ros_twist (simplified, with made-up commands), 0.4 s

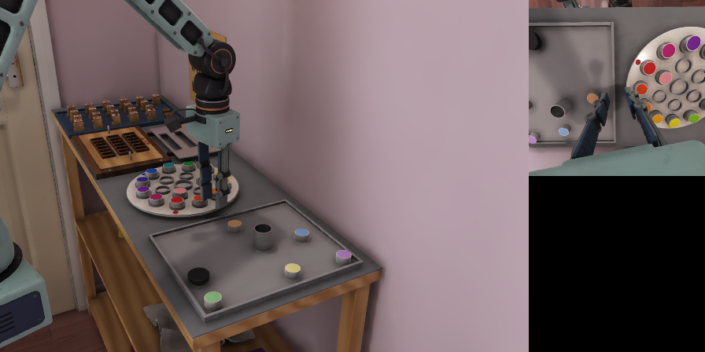R 493 6 67, 0 1 -100, 0 100 1, 36. Camera -102 -724 568, 64 63 -44, 71 -70 3

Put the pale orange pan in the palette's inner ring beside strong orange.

twist: {linear: {x: 0.004, y: -0.136, z: -0.029}, angular: {x: 0.00, y: 0.00, z: 0.00}}
gripper: {position: 0.036}
